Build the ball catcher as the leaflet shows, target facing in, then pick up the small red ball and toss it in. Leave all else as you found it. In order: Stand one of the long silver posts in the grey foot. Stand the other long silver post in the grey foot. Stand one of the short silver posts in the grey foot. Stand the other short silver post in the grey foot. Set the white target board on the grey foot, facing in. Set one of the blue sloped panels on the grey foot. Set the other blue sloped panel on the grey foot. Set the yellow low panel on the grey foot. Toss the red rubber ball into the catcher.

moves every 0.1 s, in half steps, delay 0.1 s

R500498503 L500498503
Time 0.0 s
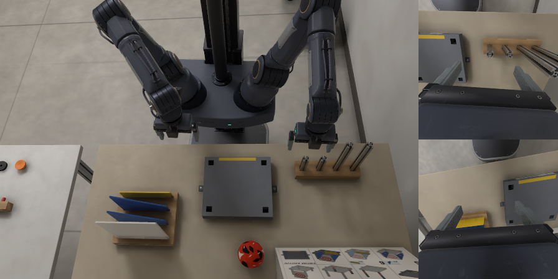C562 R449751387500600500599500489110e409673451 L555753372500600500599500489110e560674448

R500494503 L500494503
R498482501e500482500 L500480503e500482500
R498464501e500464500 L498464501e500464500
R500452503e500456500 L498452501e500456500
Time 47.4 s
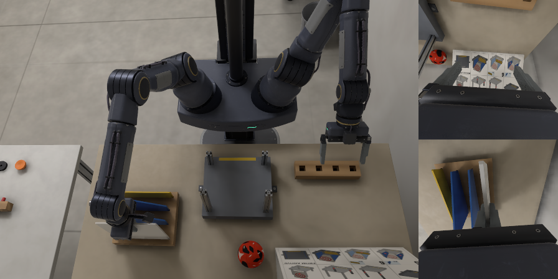C562 R414758313500600499495499400005e428675388 L578750358498582442600500496110e581657455

R504424505
R512422505500500500500
R538428501
R565432502
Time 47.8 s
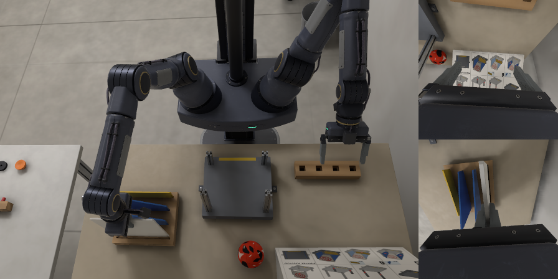C562 R416743314500600500495500400005e430672391 L578750358498582442600500496110e581657455

R581434502
R585436504
R583438505
R585438506
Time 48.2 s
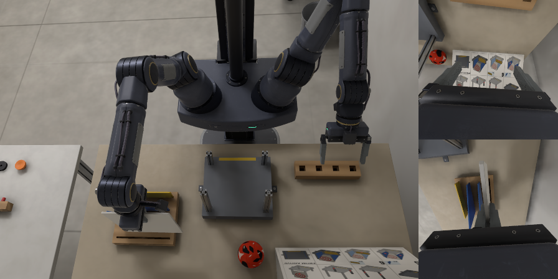C562 R434729314500600500495500400005e438668393 L578750358498582442600500496110e581657455

R586438508
R590438512
R588444519
R587446525
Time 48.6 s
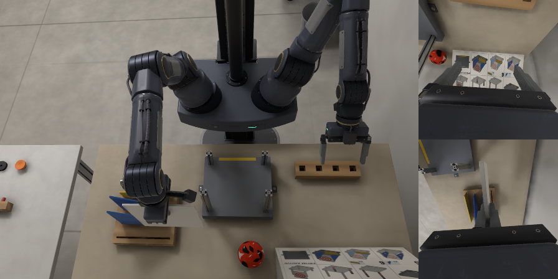C562 R453716316500600500495500400005e446667394 L578751358498582442600500496110e581657455

R586448529
R587452533
R586456539
R586458545
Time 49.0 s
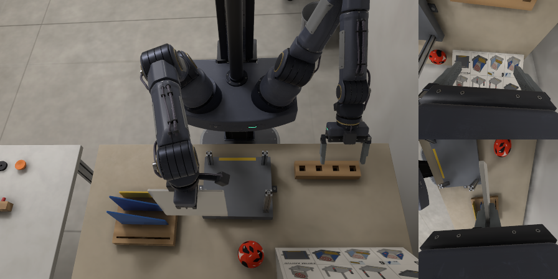C562 R472705322500600500495500400005e454665397 L578751358498582442600500496110e581657455

R586458548502500499500
R586462548
R576472543 L498498501
R563486536
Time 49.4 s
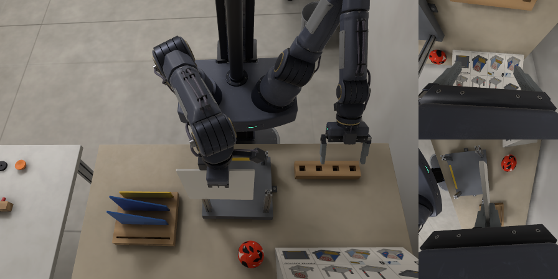C562 R491697332500600500495500400005e462664400 L578751358498582442600500496110e581657455

R536506524
R512524511
R498520504500500500500
R497506503
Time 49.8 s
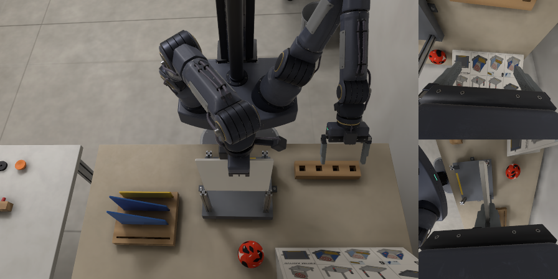C562 R498700336500600501495501400005e463662402 L578751358497582442600500496110e581657455

hold
hold
R496506501
R493514501
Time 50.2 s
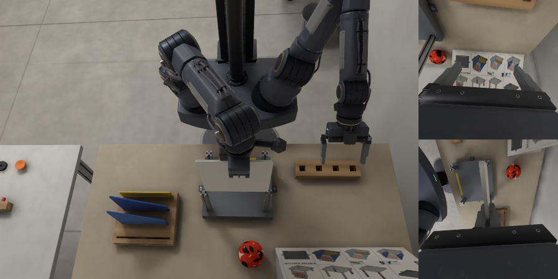C562 R498701336500600501495501400005e463662403 L578751358497582442600500496110e581657455

R493520501
R496518501
R497510503
hold
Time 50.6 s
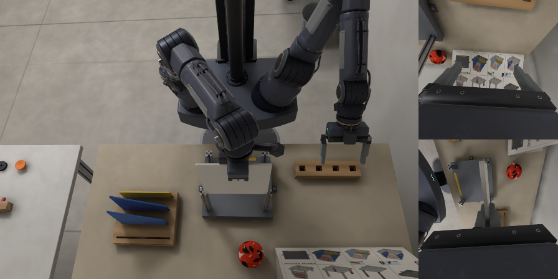C562 R498705335500600501495501400005e462662403 L578751358497582442600500496110e581657455

hold
hold
R500526503
R500556503
R497574503
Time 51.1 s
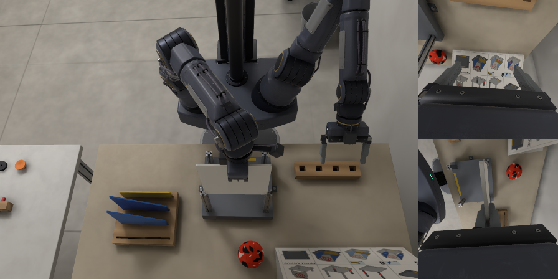C562 R498709335500600501495501400005e461661404 L578750358497582442600500496110e581657455

R497578503
R497582503
R498582504
R498580504498500501500
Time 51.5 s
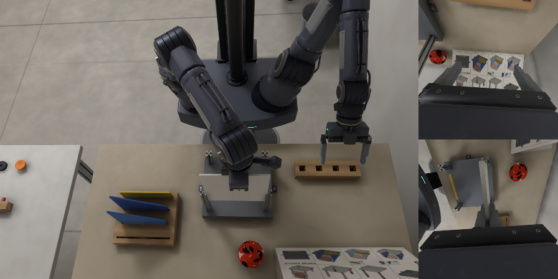C562 R498727335500600501495501400005e461661404 L578750358497582442600500496110e581657455

R498580504
R498574504e500510482
R497564503
R498550501
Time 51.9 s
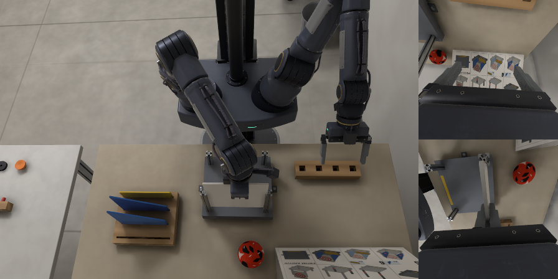C562 R498745335500600500495500400005e461663400 L578750358497582442600500496110e581656455

R498534501
R497516503
R497502503
hold
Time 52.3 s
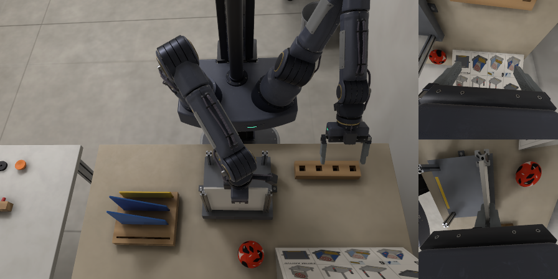C562 R498751335500600500495500400005e462664399 L578750358497582442600500496110e581656455

hold
R498504501500500500520
hold
hold
hold
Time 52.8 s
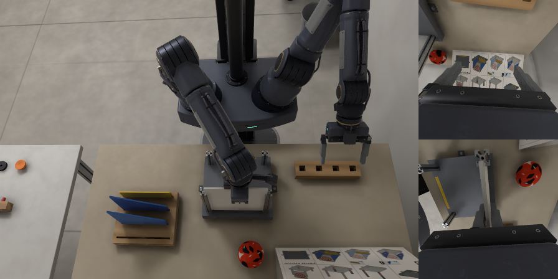C562 R498751335500600500495500400024e462664399 L578751358497582442600500496110e581656455

hold
R498496504
hold
hold
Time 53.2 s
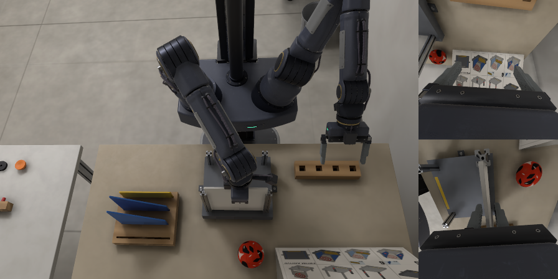C562 R498751336500600500495500400025e462664399 L578750358497582442600500496110e581656455

hold
hold
hold
R497498503
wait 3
R497468503
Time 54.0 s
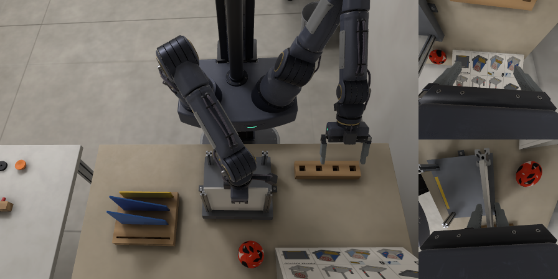C562 R498751336500600500495500400025e462664399 L578751358497582442600500496110e581656455

R497434503
R497416503
R494412502
R476416500
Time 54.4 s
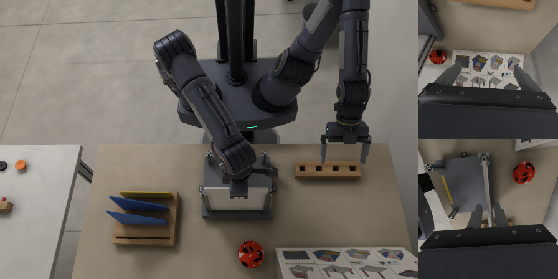C562 R497735336500600500495500400025e460661403 L578750358497582442600500496110e581656455

R452432496
R425466493
R407500490
R400520491
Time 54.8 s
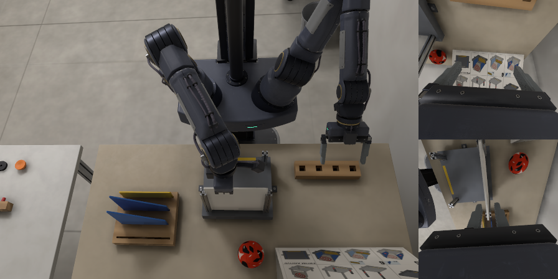C562 R483727334500600500495500400025e452659405 L578750358497582442600500496110e581656455

R398524492
R401526493
R403528491
R401532490
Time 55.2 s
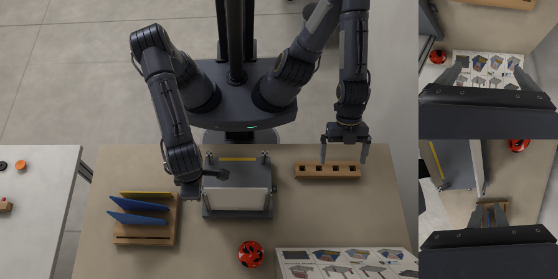C562 R461733331500600500495500400025e443659406 L578750358497582442600500496110e581656455

R406534491
R407538493
R407542493
R408546492
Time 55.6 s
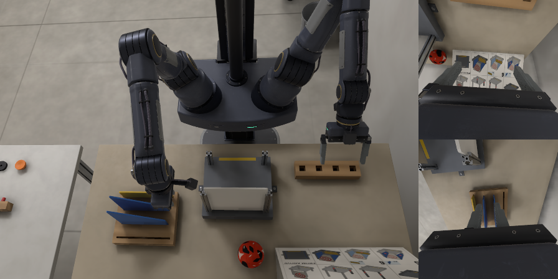C562 R441742329500600500495500400025e436661404 L578750358497582442600500496110e581656455

R413548491
R411550492
R411550492
R420548493
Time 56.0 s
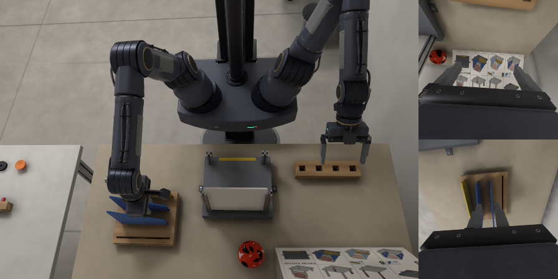C562 R422753327500600500495500400025e430665399 L578750358497582442600500496110e581656455

R428548493498498501500
R453546498
R479540500
R496522501
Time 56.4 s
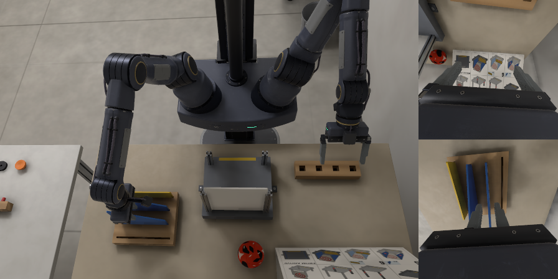C562 R411763326500600500496500400025e426670395 L578750358498582442600500496110e581656455

hold
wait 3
R501500502
R503500500
hold
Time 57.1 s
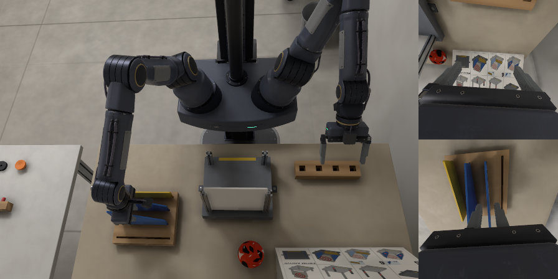C562 R411764325500600500496500400025e426670394 L578750358498582442600500496110e581656455

hold
R500498503
hold
R500510503
R501532504502502499500
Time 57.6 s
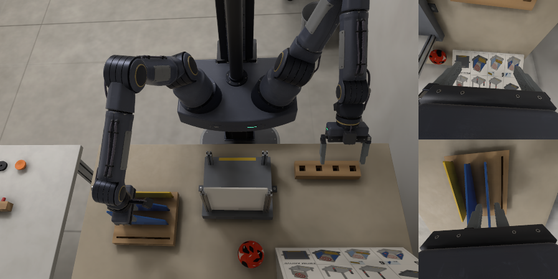C562 R411764325500600500496500400025e426670394 L578750358498582442600500496110e581656455

R501550504
R500556503
R500552503
R500544503
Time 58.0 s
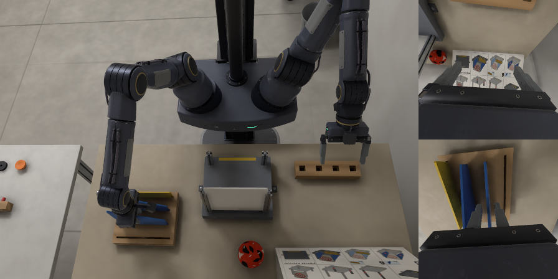C562 R411776326500600501495501400025e426674389 L578750358498582442600500496110e581656455

R501530504
R501512502
hold
hold
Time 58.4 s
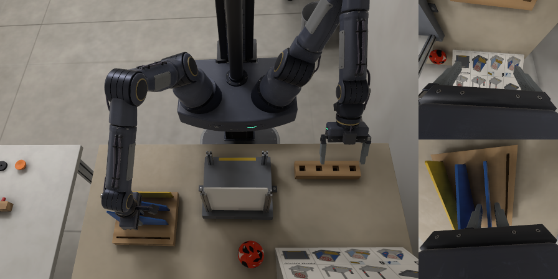C562 R412780326500600501495501400025e426676388 L578750358498582442600500496110e581656455

R498498501497500500475
hold
R500498503500500500500
hold
hold
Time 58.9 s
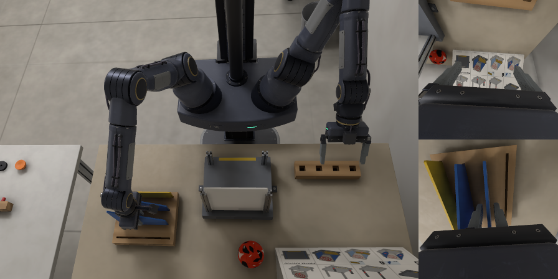C562 R412780326500600500495500400008e426676388 L578750358498582442600500496110e581656455

hold
hold
hold
R500470503
R500440503
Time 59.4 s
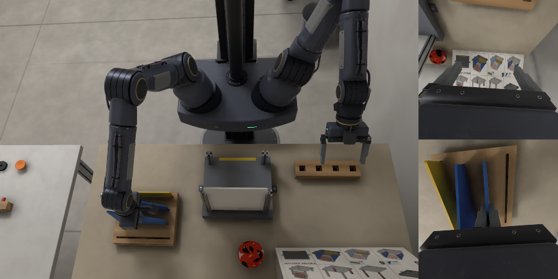C562 R412778326500600500495500400004e426675389 L578750358498582442600500496110e581656455

R504424505
R514422507500496500500
R536424517500484500500
R562428529500470500500
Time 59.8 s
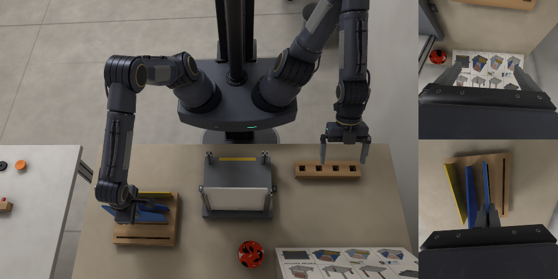C562 R417760328500600500504500400004e428668397 L578750358498582442600500496110e581656455

R577432534500464500500
R580432534500466500500
R575432535503466500500
R578432536503464500500
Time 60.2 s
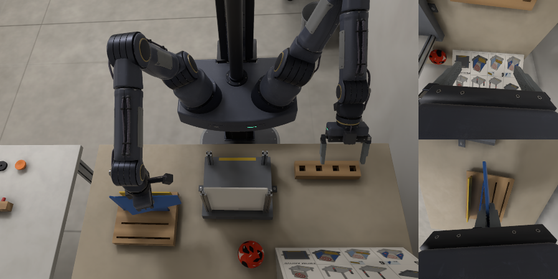C562 R432747335500600500527500404004e431660408 L578750358498582442600500496110e581656455

R577432534500466500500
R578432536500466500500
R577434537502466499500
R578432536502464499500
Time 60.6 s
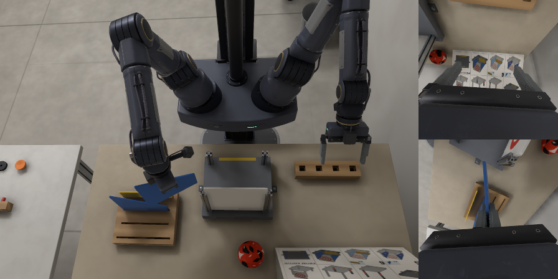C562 R449733342500600500551500414004e433656416 L578750358498582442600500496110e581656455

R580430534500464500500
R577434534500466500500
R575434535500466500500
R578432536502464499500
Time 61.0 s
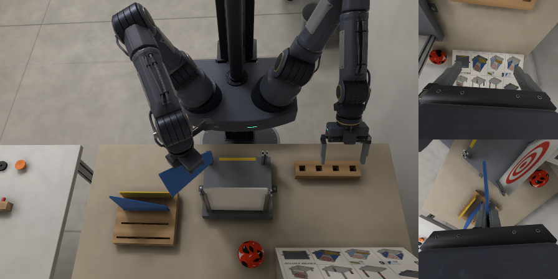C562 R466718349500600500572500431004e435654421 L578750358498582442600500496110e581656455

R577436534502466499500
R582438535500464500500
R589450529500464500500
R590468522500464500500
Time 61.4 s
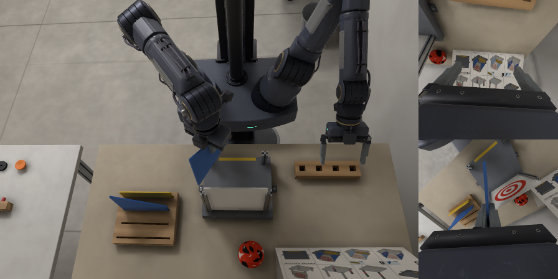C562 R484705356500600500588500452004e440653420 L578750358498582442600500496110e581656455

R595488516500462500500
R599502510499464498500
R603516506500464497500
R599526502500466500500
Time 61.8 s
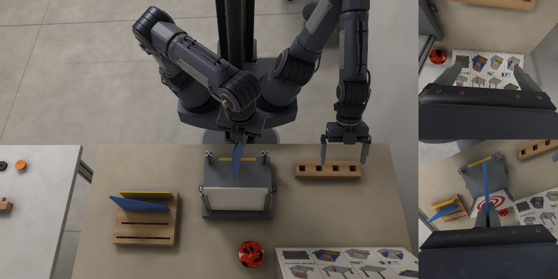C562 R506706358500600501598500478004e452655413 L578750358498582442600500496110e581656455

R582534501500470500500
R559538502499476498500
R534542503
R513544502
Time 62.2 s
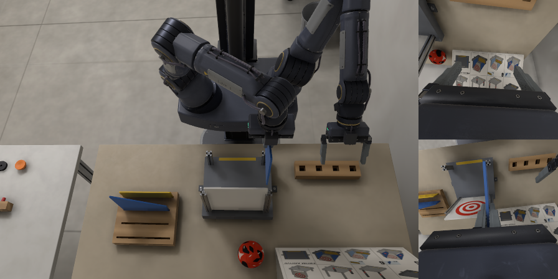C562 R520714357500600500600501495004e460659408 L578751358497582442600500496110e581656455

R503544503
R498538501e494504490
R497522503500500500500
hold
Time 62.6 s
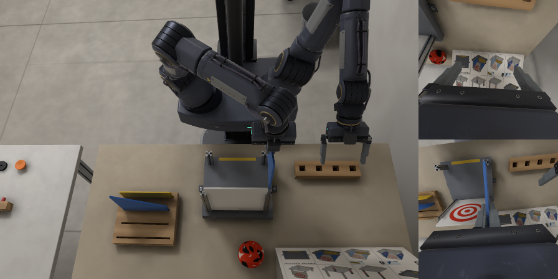C562 R521722357500600500600500495004e460659406 L578751358497582442600500496110e581656455

hold
hold
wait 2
R496498501
hold
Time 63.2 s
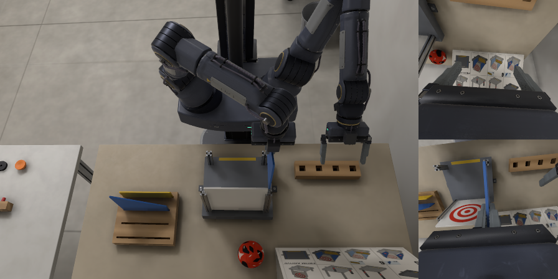C562 R521722357500600500600500495004e460659406 L578751358497582442600500496110e581656455

hold
R497498503
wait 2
R497506503
R500514503
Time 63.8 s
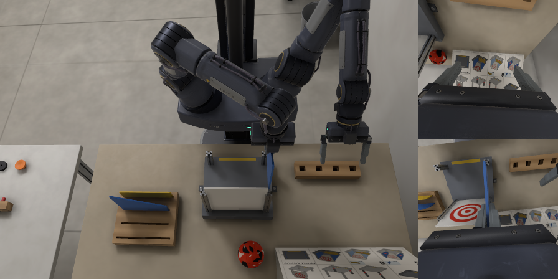C562 R520722357500600500600500495004e460659406 L578751358497582442600500496110e581656455

R500518503500498500500
R497518503
R497512503
hold
